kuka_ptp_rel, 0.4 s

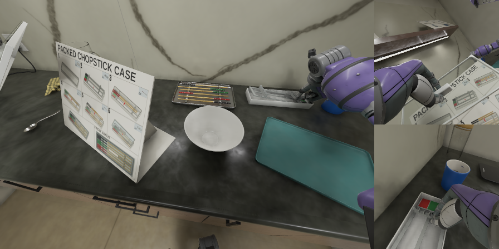R joints 71 68 -28 72 39 -89 112, 508 -636 203, 38 2 -92, -37 -91 -18, 0, tips 15 38 124, 16 55 125, 6 45 63, -10 43 56. L joints 91 48 -5 77 115 -91 -42, 538 280 482, 24 -61 -76, -27 70 -65, 7, tips 16 -33 124, 21 -55 125, 4 -55 124, -12 -54 121. Torso joints 373. Base. Head -14 49. Camera 179 -19 558, 64 -16 -75, -25 -97 0

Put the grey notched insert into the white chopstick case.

R: PTP_REL {A1 0.79, A2 -2.42, A3 -4.79, A4 2.55, A5 -10.19, A6 -3.23, A7 2.99}
L: GRIP(0.0)
L: SET_middle({middle_x -0.4, middle_y -2.1, middle_z 1.6})
